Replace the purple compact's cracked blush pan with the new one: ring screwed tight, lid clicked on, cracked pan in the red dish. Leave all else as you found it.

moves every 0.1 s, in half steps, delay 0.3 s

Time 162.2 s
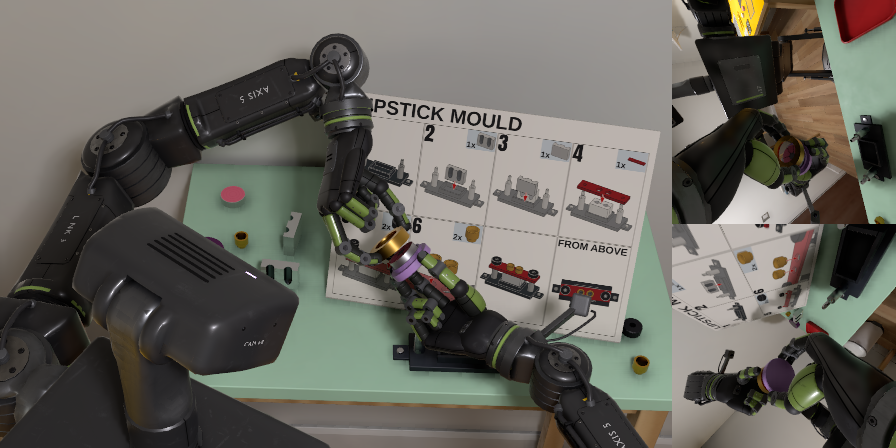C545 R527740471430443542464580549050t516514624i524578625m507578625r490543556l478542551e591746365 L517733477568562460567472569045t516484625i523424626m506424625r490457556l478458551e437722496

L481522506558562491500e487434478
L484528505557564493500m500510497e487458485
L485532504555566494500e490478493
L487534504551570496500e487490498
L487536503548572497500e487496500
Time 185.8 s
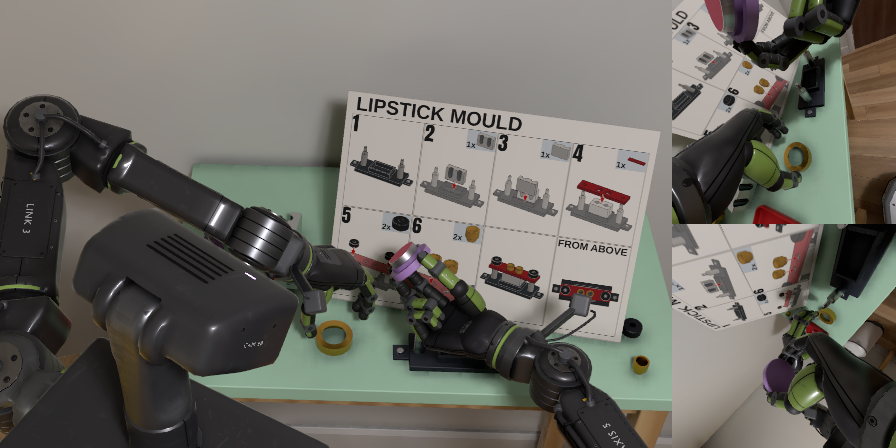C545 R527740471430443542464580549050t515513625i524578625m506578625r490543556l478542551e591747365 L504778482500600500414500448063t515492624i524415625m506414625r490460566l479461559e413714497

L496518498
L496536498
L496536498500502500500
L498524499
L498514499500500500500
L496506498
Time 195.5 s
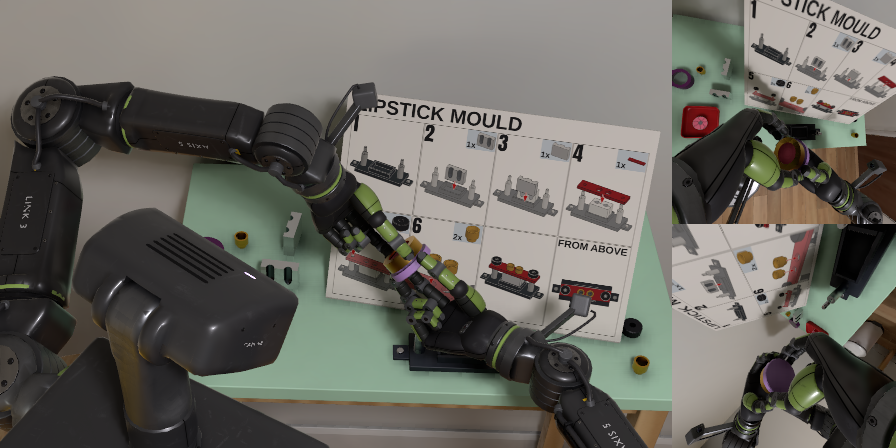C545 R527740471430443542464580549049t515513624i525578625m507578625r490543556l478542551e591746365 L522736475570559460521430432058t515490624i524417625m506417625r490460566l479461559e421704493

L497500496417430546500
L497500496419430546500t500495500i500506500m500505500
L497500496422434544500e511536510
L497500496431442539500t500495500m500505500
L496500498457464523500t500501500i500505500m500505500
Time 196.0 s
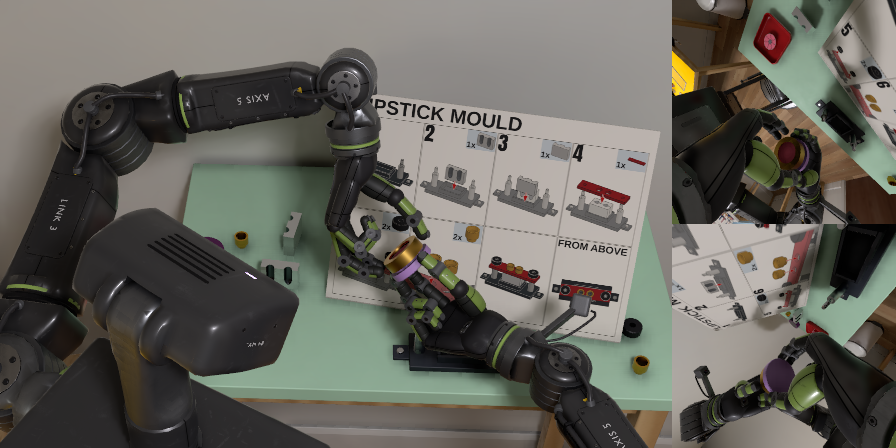C545 R527740471430443542464580549049t515513624i525578625m507578625r490543556l478542551e591746365 L522736474570560460571434526058t515490624i524417625m506417625r490460566l479461560e435707492

L496498498491492504500t500497500i499501500m500501500
L497498496530526481500t501488499i499505500m500504499r500500498l500499498
L499498497561552463500t502478496i499508499m500508498r500500497l501500497
L498498499578566456500t501477495i499510498m500510497r500500497l501500497
L497498501583570454500t501476495i499512498m500512497r500500497l501499497e486458488
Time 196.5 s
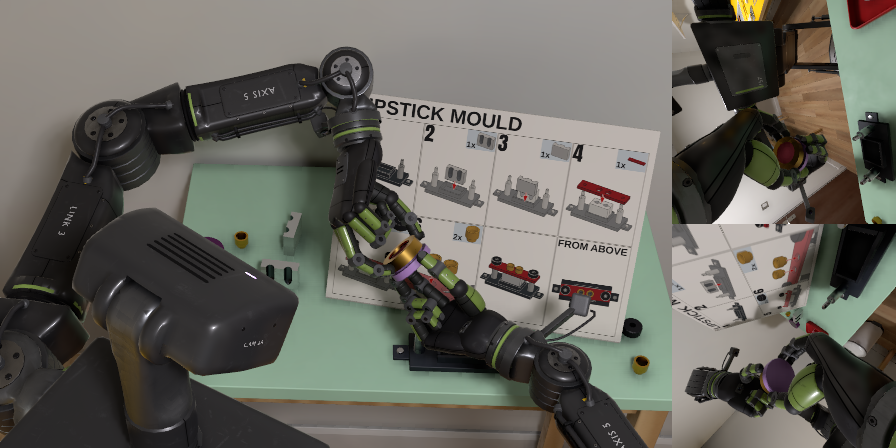C545 R527740471430443542465580549049t515513624i525578625m507578625r490543556l478542551e591746365 L522736474570560460562478575049t514487625i524424625m506423625r490460566l479461560e435714494

L497498501582570452500r500500497l501500497
L497498501582572452500t500476495i499512498r500500497l500500498
L499498502584572453500r500500497l500500498
L499496502584570453500
Rt506546484 L498496499582570452500r500499497l500499498e438504507
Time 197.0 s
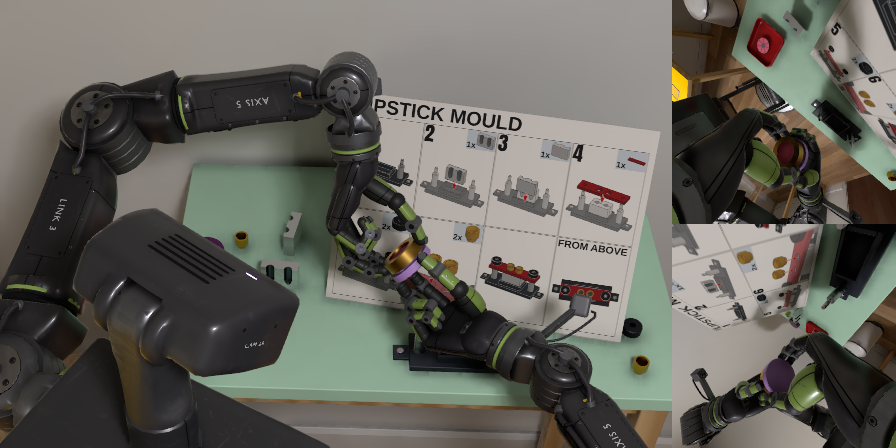C545 R527740471430443542465580549049t515513624i525578625m507578625r490543556l478542551e591746365 L522736474570560460568427509045t516484624i524425625m506424625r490460562l479460556e432705492

L498498499582570452500
L498498499584570453500
L498498499583570454500t500476495r499499499l500499499
L498498499581570454500
L496496498580570453500e437562509
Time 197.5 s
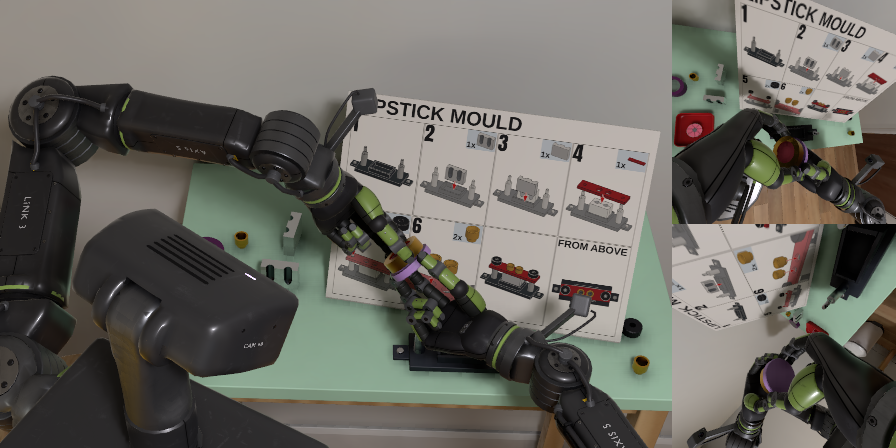C545 R527740471430443542465580549049t515513624i525578625m507578625r490543556l478542551e591747365 L523736474570559460499445417045t515484624i524425625m506424625r491459557l479460552e417705494

L496498498577566454500t500476495r500498499l500499499
L496498498570560459500
L496500498542536474500
L498498499514512489500
hold
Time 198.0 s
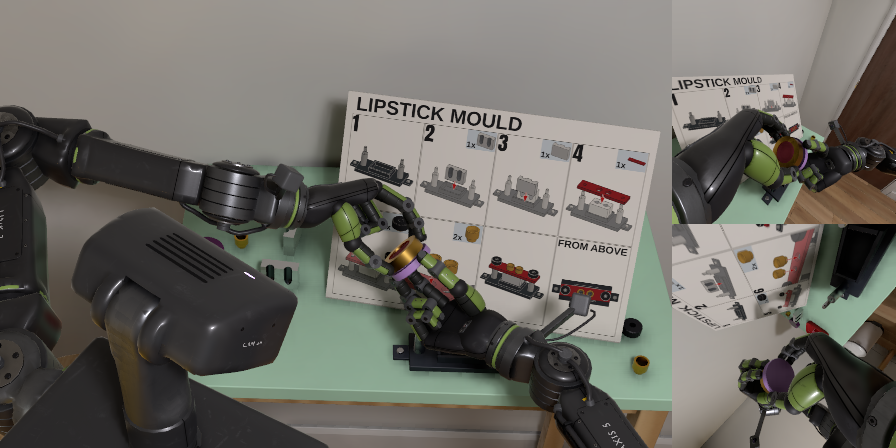C545 R527740471430443542465580549049t516513624i525578625m507578625r490543556l478542551e591746365 L523735473569560460436526428045t515484624i524425625m506424625r490458556l478458551e400720497

hold
Lt500482497i499509499m500509498
Lt500494500i500503500m500503500
Lt500501500i500499500m500499500
Lt500503500i500497500m500497500
Lt500504500i500495500m500495500
Lt500505500i500493500m500494500r500502504l500502503
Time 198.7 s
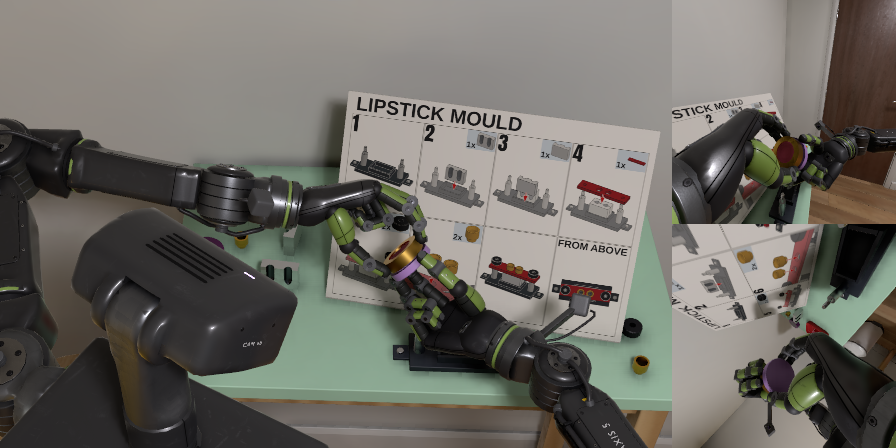C545 R527740471430443542465580549049t515513624i525578625m507578625r490543556l478542551e591746365 L522735473570560460430546446046t514485625i524424626m506423626r490457556l478458551e398723497

Rt506547484i496476494 Lt501503500i500495500m500496500r500501503
Li500498500r500502507l501502506
L498498499495496502500r500500504l501500504
L497496501469474518500r500500504l500500502e512480499
Rt502547484 L496496503439450537500r500500502l500500502
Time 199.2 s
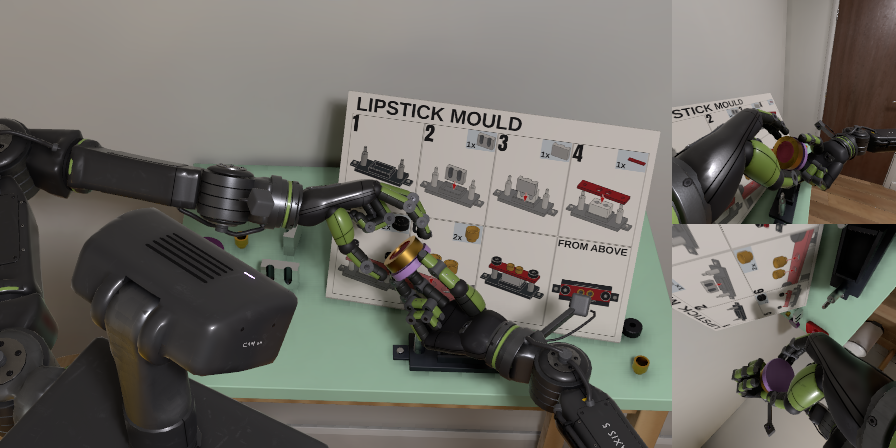C545 R527740471430443542465580549050t517513625i524578625m507577625r490543556l478542551e591746365 L522735473570560460430546446059t515490625i524417625m506416625r490458559l478460553e398723497

L496496503425436543500r500500502
L497500501424434545500e555438492
Rt501547484 L499500502423434546500r500501501l501500501
L497500501423434546500r500501501
L498500499426434546500r500501501
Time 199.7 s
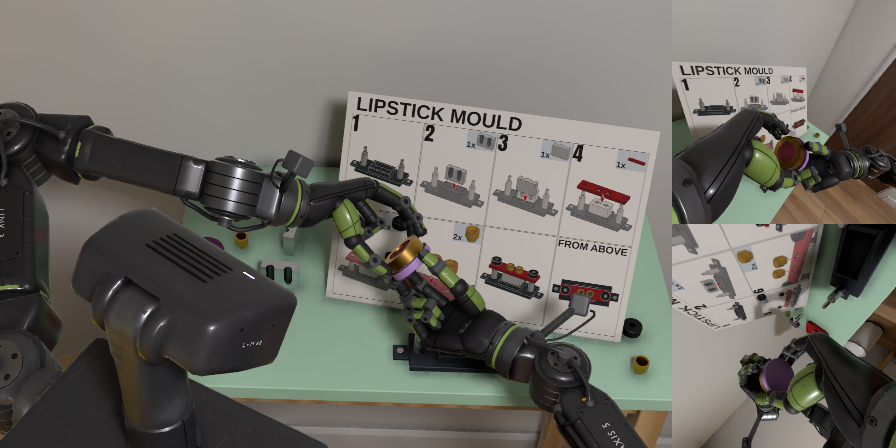C545 R527740471430443542465580549049t519513625i523578625m506577625r490543556l478542551e591746365 L522735474570559459452497412059t515490624i524417625m506416625r490459565l478460558e403717497

Rt501547484 L498498499425434547500t500494500i500505500m500505500l500501501
L499500497423434546500t500490500e563476487
L497502496428440542500t500495500i500505500m500505500
L496502498455462527500t500502500i500505500m500505500
L497502501490492506500t501499500i500501500m500501500
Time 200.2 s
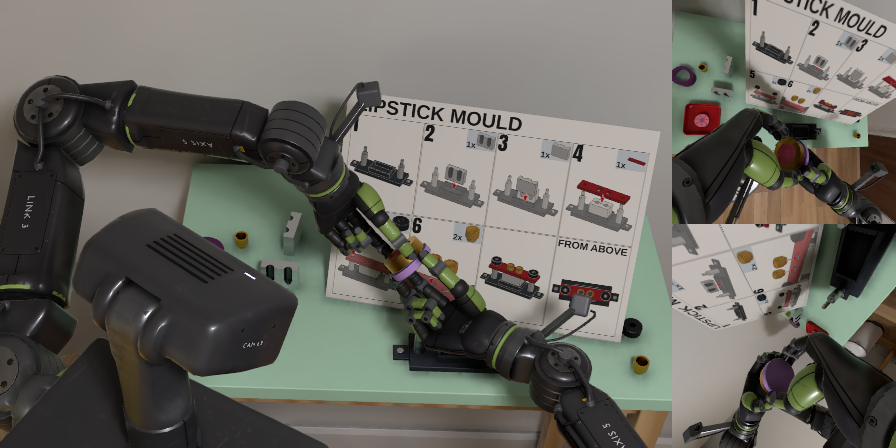C545 R527740471430443542464580549049t517513625i523578625m506577625r490543556l478542551e591746365 L522736475570560460523429434054t515488625i524419626m506419625r490460566l479461559e420704493

L497500501530526481500t502490499i499503499m500503499r500500499l500499499
L498500499561552463500t501488499i499503499m500503499r500499498l500499498
L498498499576564455500t501487499m500504499r500500497l501500498
L499498497579568454500t500492499i500501500m500502499r500500497l501500498
L499498497579568454500t499490499i500504500m500504499r500500498e436530511
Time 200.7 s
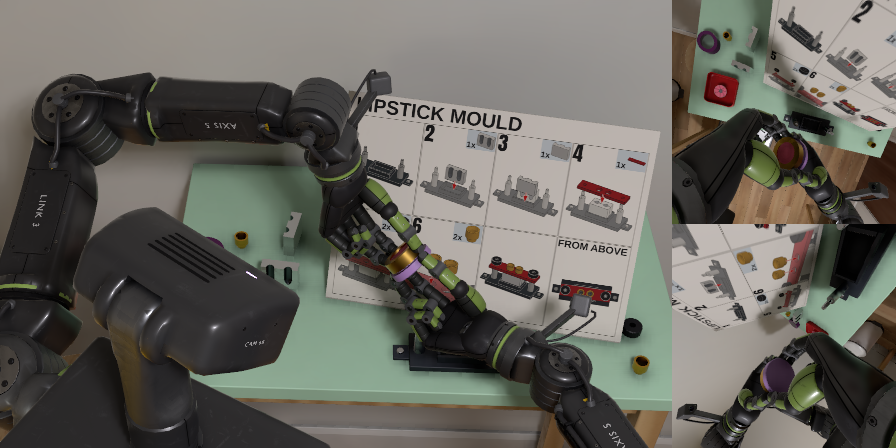C545 R527740471430443542464580549049t515513624i523578625m506578625r490543556l478542551e591746365 L523736474570559459533423445049t515487625i523424625m506423625r490460565l478461559e426703492

L499500497579566454500t499489499
L497500496579566454500t499488499i500505500m500505500l500500499
L496498496577566454500t499487498m500505499r500499499
L496498496577566454500t499486498i499506499m500506499
L495498497573562456500t499489499i499505499m500505499
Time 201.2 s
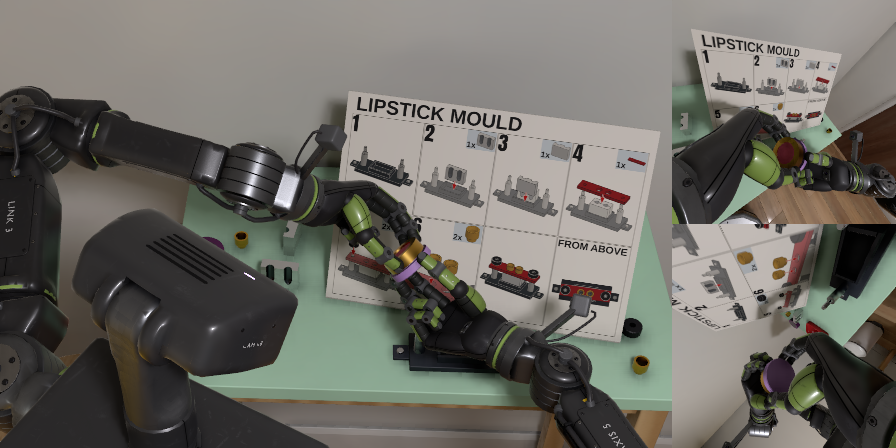C545 R527740471430443542465580549049t514513624i523578625m506578625r490543556l478542551e591747365 L523736474569560460461483409046t516485624i524425625m506424625r490460562l479461557e410710495

L496500498547540472500t500497500i500502500m500502500r500501500
Lt500502500i500499500m500499500
Lt500503500i500497500m500497500
Lt500505500i500495500m500495500
Lt499505500i500493500m500494500r500500502l500500502
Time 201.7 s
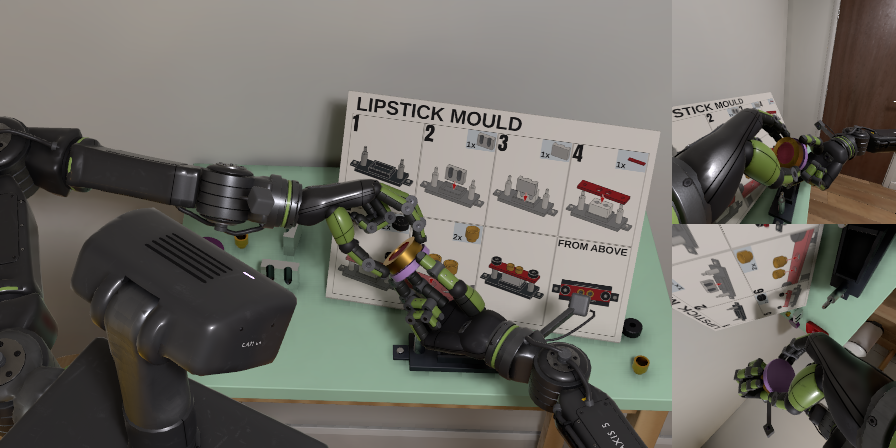C545 R527740471430443542465580549049t514513624i523578625m506578625r490543556l478542551e591747365 L522735473569560460429546446047t516486625i524424625m506423625r490459562l479461556e398723497

Lt499502500i500495500m501496500
Lr500500502
L498498499495496502500r500500502l500500502
L497496501466472519500e512480499
L496496503437446536500r500500502
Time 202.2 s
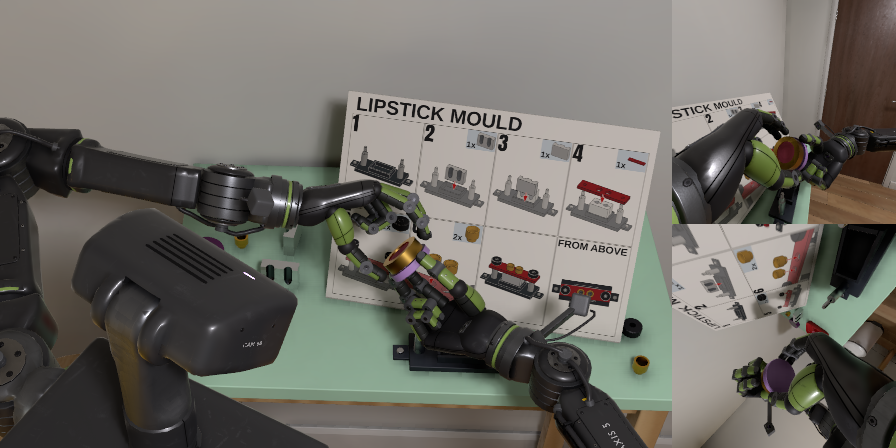C545 R527740471430443542465580549050t514513624i523578625m506578625r490543556l478542551e591746365 L522736473569560460429546446059t516491625i524417625m506417625r491460563l479461557e398723497

L497496501424434545500e545440496
L499500502422432548500
L502502501422432548500
L501502498427436544500
L499500497455460527500
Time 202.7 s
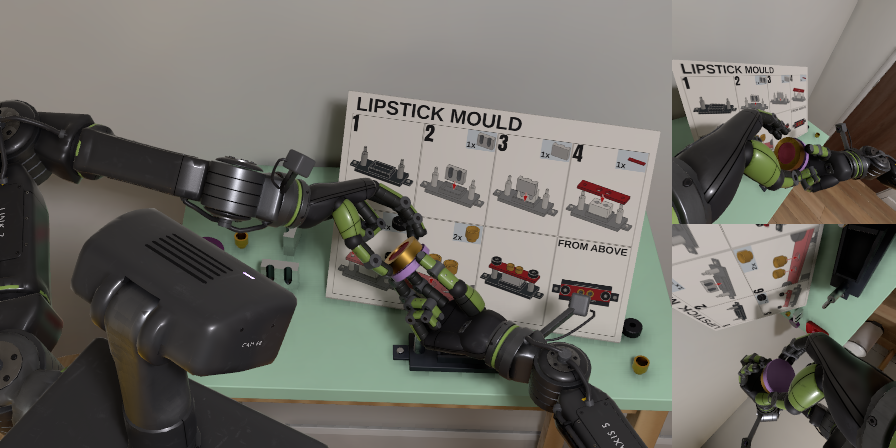C545 R527740471430443542465580549050t514513624i523578625m506578625r490543556l478542551e591747365 L522735474570559459453495412059t515490625i524417625m507416625r491460566l478461559e403716496

hold
L496500500499500502500
hold
L498498499500500500500
hold
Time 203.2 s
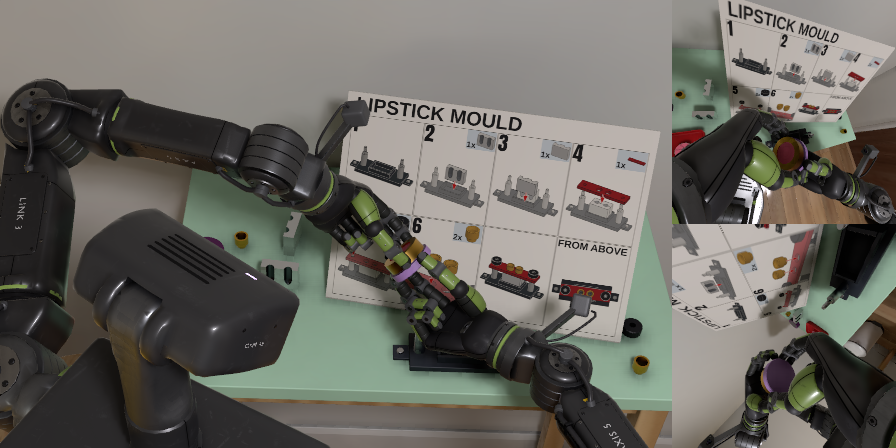C545 R527740471430443542464580549050t514513624i523578625m506578625r490543556l478542551e591747365 L523736474570559460494450414059t515490625i524417625m507416625r491460566l478461559e416706494

hold
L496496498
L496494498498498499500t500494500i500506500m500506500
Rt506546485 Lt500488500i500512500m500512500
Lt500489500i500512500m500512500
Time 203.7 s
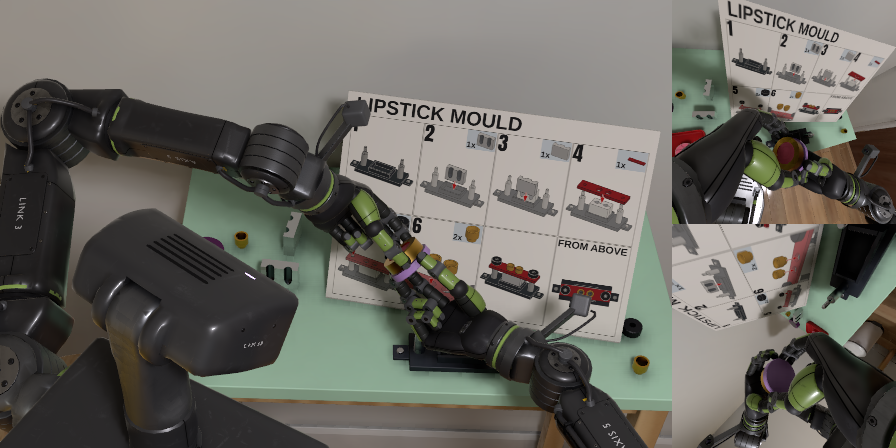C545 R527740471430443542464580549050t514513624i523578625m506578625r490543556l478542551e591747365 L523736474570560460494449414059t515490625i524417625m507416625r491460566l479461559e416706494

L497498496t500498500i500500499m500502499
L497498496504504497500t500492498i499501499m500500498r500500498l500500499
L496498498519516489500t500488498i499505499m500504498l500500498
L497500501534528481500i499507500m500507499r500500497e470514505
R496498500498498499500 L496502500541534476500t499488498i500508499l501500498
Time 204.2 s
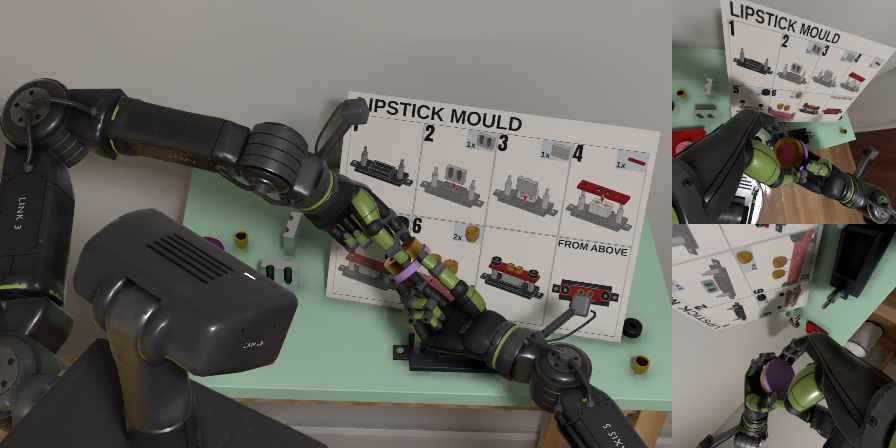C545 R527740471430443542465580549050t516513625i523578625m506578625r490543556l478542551e591746365 L523736474570559460494449414048t516485625i524423625m507422626r491460566l478461559e416706494

L496500500539534475500t499486498m500507499r499499498
R496496498499498502500t504547484 L496500500532528480500t499485498i499508499r499499498l500499498
L496500498526522484500t499483497m500507498
R498496499499498502500 L496500498522518487500
R498498499497498501500 L498500499522518487500t497481496i500509498m500507498r500499499
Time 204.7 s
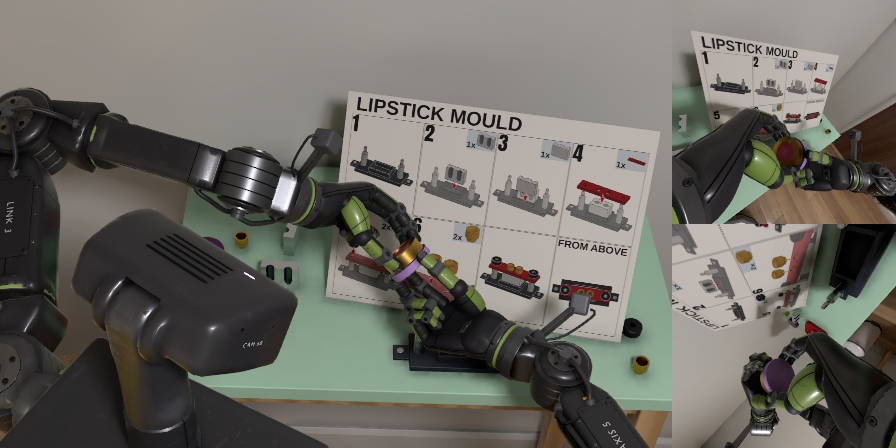C545 R527740471429443542464580548050t516513625i523578625m506578625r490543556l478542551e591746365 L523736474570559460464481409045t517484624i524425625m507423625r490459562l479461556e409711496

L498500499522518487500t496480496i500510498m500508498l501500499
L496500500521518488500t495479496r500500499
R496496498499498502500 L496498498516514490500t495478495i499510498m500509498r500500499
Rt510546485 L498498499511510492500t495477495i499511498r500500499l500500499
L498498499509506496500t495475495i499512498m500510498
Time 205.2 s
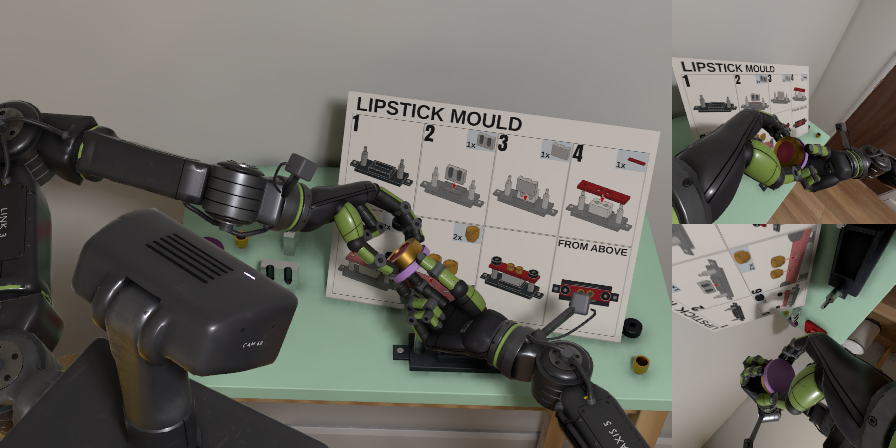C545 R527740471429443542463580547050t512513624i524578625m507578625r490543556l478542551e591746365 L523736474570559460449503414045t519484624i524425625m506424625r490458561l478460555e404716497

L497498501509506496500
Rt511546484m498475491 L498498499509508496500t494473494i499513498m500511497r500499499
R496496498497498501500 L498498499507508495500
L497498501507506495500t494472492i499514497m500512496r500499499l500499499
L498498499509506496500t494470492i499515497m500513496r500500499e494498499
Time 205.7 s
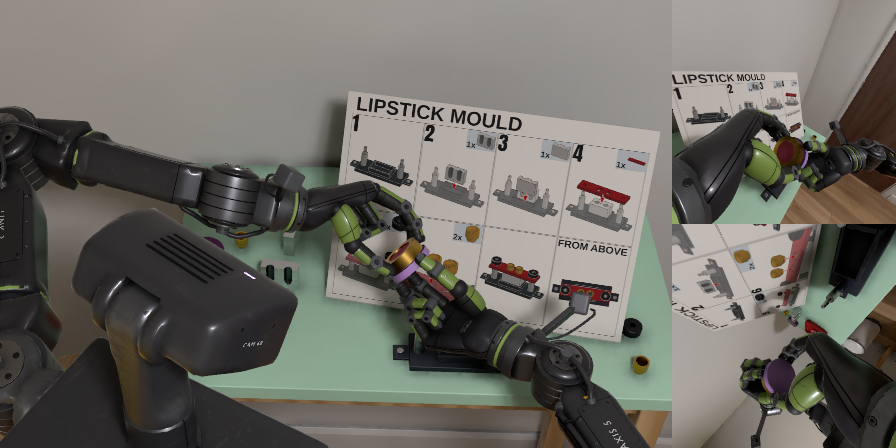C545 R527740471430443542463580547050t511514624i524578625m507579625r490543556l478542551e591746366 L522736473570559460441516421044t519483624i524424625m506424625r490459560l478460554e402719497

Rt511546484 L498498499509506496500
L498498499510508494500t493468491i499516497r500500499l501500499
L496500498510508494500
L496500498509508496500t493466490i499517496m501514496r500499499
R498498499500500500500 L498498499497498501500
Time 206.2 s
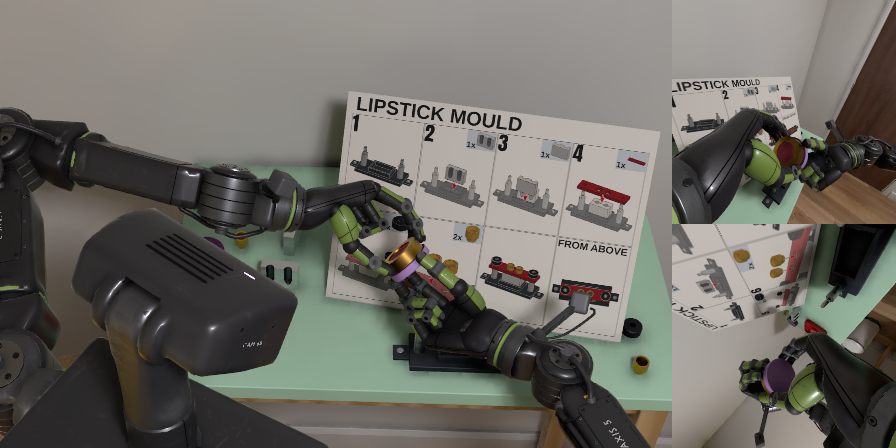C545 R527740471429443542463580546050t513514624i524578625m506578625r490543556l478542551e591746366 L522736473570559460438523425044t519483624i524425625m506424625r490458558l478459553e401719497

Lt492465489i499518496m501516496r500499499l500500499
Lt492463488i498518496m500516495
hold
hold
Rt512547484 L498498499490490506500t492468491i499516497m501514496r499500499l500499500
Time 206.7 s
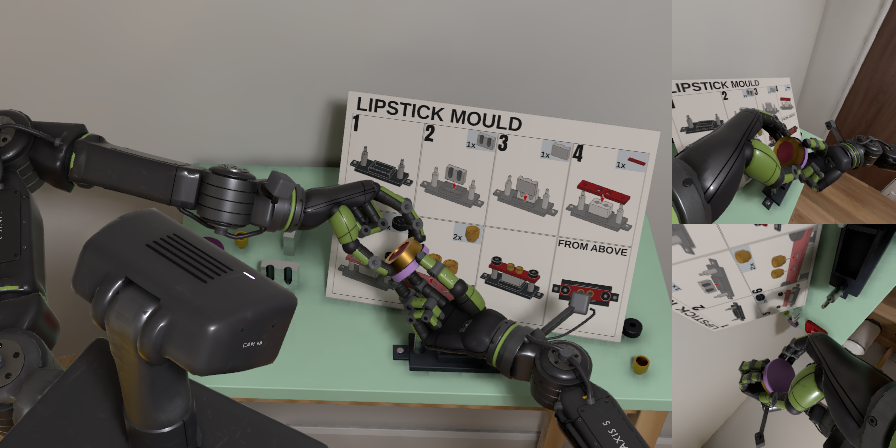C545 R527740471429443542464580547050t513513624i524578625m506578625r490543556l478542551e591746365 L522736473570559460438524425044t518483624i524425625m506424625r490457557l479459552e400720497

L498498499478482513500t491472492i499514497m501513496
L496498498484486510500t491475493i499513498m501511497
Lt492477494i499512498
Lt493478495i499511498m501511497
Rt507547484m500477492 Lt493480495
R498498499500500500500 Li499510498m500510497
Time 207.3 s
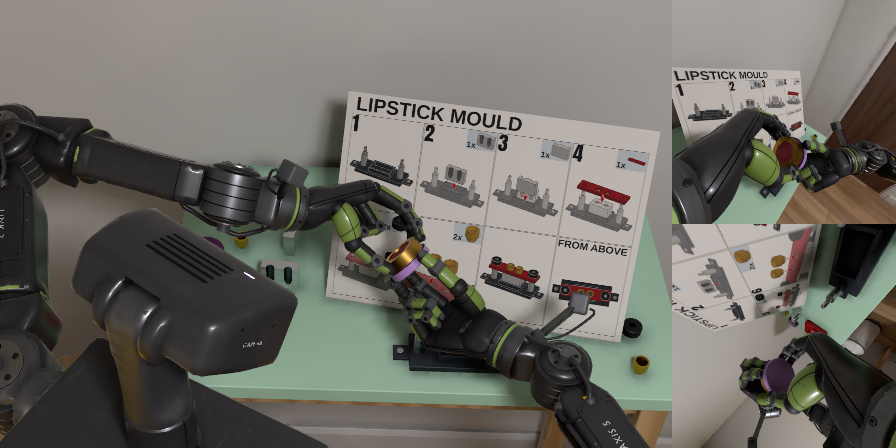C545 R527740471429443542463580547050t517514625i523579625m505578625r490543556l478542551e591746366 L522736473570559460444511418044t515483624i524425625m506423625r489457556l478458551e402717497

Lt494480495
hold
hold
Rt506541488i498479496m500480494
Rt502518498i499491499m500491498 Lt495481496m501510498
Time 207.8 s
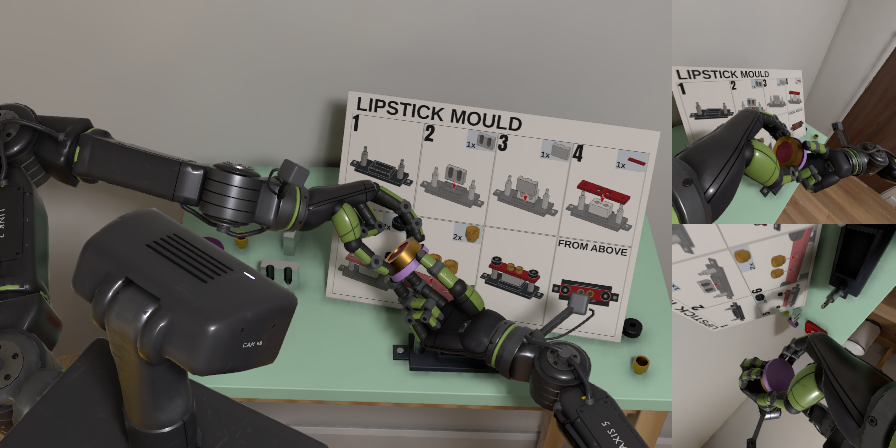C545 R527741471429443542464580548050t517514625i523579625m506578625r490543556l478542551e591746366 L522736473570559460444511418045t514483624i525425625m506422625r489457556l478458551e403717497

Rt500499500i500501500m500501500
Rt501497500i500503500m500502500 Lt496481496
Rt502496500i499504500m500504500
Rt501488499i499511500m500510500r500498504l500499503 Lt501481497i498508499m499510498
Rt499492500i500512500m500511500
Rt499497500i500507500r500498507l501498506 Lt505482497
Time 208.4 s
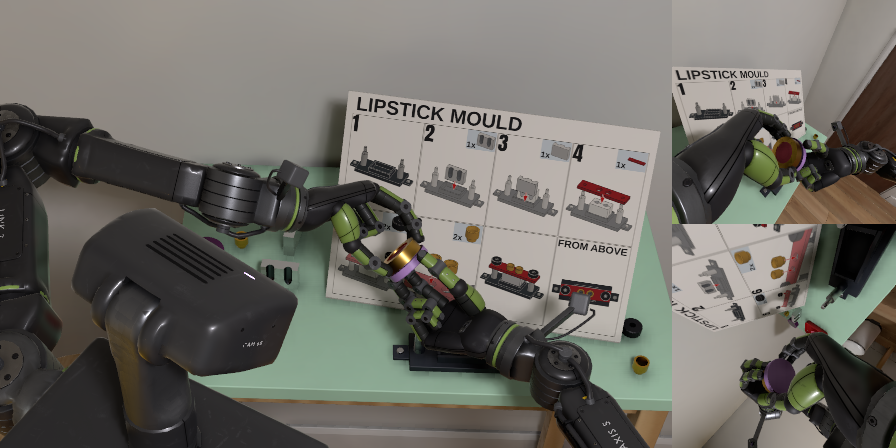C545 R527741471430443542464580547054t515512625i524581625m506581625r490543556l478542551e591746365 L522736473570559460444511418044t511483624i525426625m508422625r489457556l478458551e402717497

Rt499502500i500497500m500499500l501499503 L498496499
Ri500495500m500495500r500500504l500500503 L483484507502500501500t506481497
Rt500502500r500500502l500500502 L464470522503500504500
Rr500500502 L444466550508502511500
L428470580513502518500
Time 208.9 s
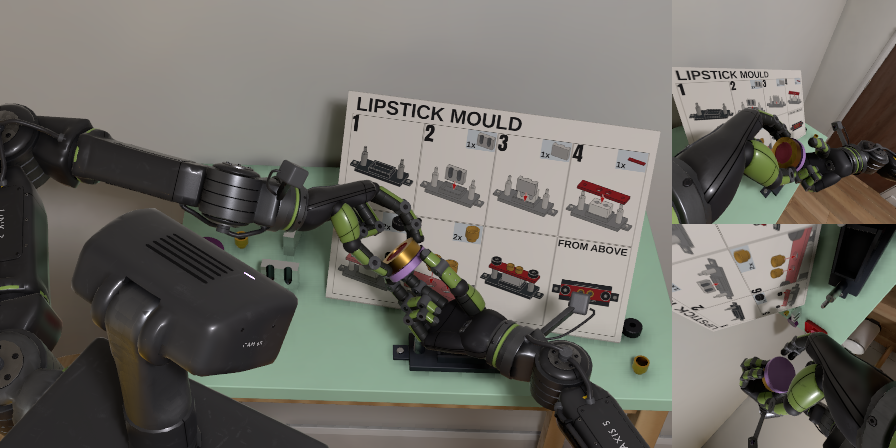C545 R527740471429443542463580547071t515504624i523590625m506591625r490541563l478540556e591746366 L522736474570559460444511418045t511483624i524426625m507422626r489457556l478458551e402718497

Rr500500501l501500501 L425482601517502524500
L430496608518504527500t504481496i498509498
L437512612520506528500
Rl500499501 L444526611520504528500
L452538610520504528500e503508504
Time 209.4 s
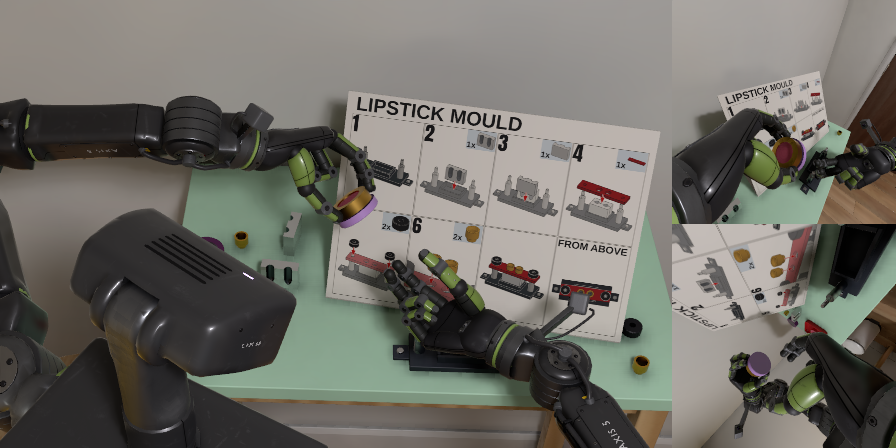C545 R527740471429443542463580547067t515505624i523588625m506588625r490541565l479540559e591746366 L505730493560573467442511420045t513483624i524425625m507422626r489457556l478458551e388714491

L460548607521504529500e514504507
L468562605521504529500e525508513
L475574599521504530500e532514516
L482584594521504530500e542516519
L490592587520504528500e548518520
